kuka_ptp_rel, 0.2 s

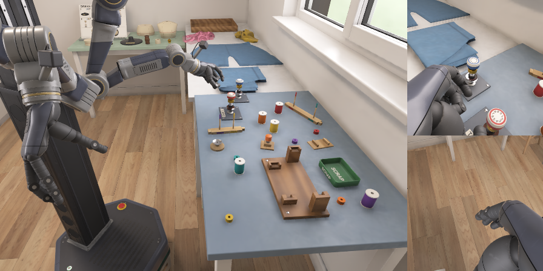R joints -76 39 87 140 -54 -97 64, 347 -275 254, 52 20 -83, -15 -94 -32, 96, tips 15 -12 123, 21 106 124, 4 106 125, -13 107 122, -28 104 102. L joints 52 -17 -10 115 -15 -46 71, 371 452 132, 67 5 -74, 8 -100 0, 28, tips 16 -17 107, 16 -76 107, 6 -43 74, -10 -40 66, -22 -39 60. Torso joints 653. Base. Camera 704 -524 591, -32 76 -57, 92 39 -1

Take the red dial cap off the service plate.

L: PTP_REL {A1 0.00, A2 0.79, A3 -0.78, A4 -2.07, A5 -1.24, A6 1.03, A7 1.51}
L: GRIP(26.2)
L: SET_thumb({thumb_x -0.4, thumb_y -1.4, thumb_z 0.1})
L: SET_index({index_x 0.1, index_y 1.6, index_z 0.0})
